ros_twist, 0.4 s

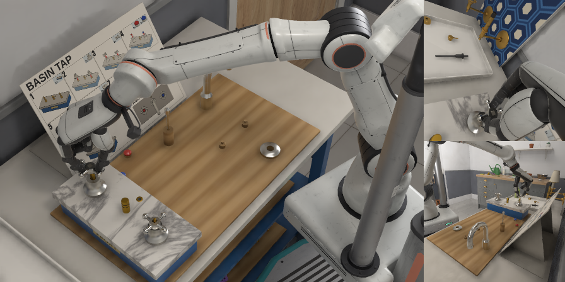R 420 581 176, 0 -1 -100, 51 86 -1, 9, tips 22 45 176, 22 85 178, 10 64 89, -14 61 80, -31 59 72. Camera -523 920 1352, 54 -39 -75, -58 -82 1

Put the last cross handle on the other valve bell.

twist: {linear: {x: -0.003, y: -0.003, z: -0.023}, angular: {x: 0.00, y: 0.00, z: 0.00}}
gripper: {position: 0.000}
thumb: {thumb_x: 0.000, thumb_y: 0.000, thumb_z: 0.000}
index: {index_x: 0.000, index_y: 0.000, index_z: 0.000}
middle: {middle_x: 0.000, middle_y: 0.000, middle_z: 0.000}
ring: {ring_x: 0.000, ring_y: 0.000, ring_z: 0.000}
little: {little_x: 0.000, little_y: 0.000, little_z: 0.000}
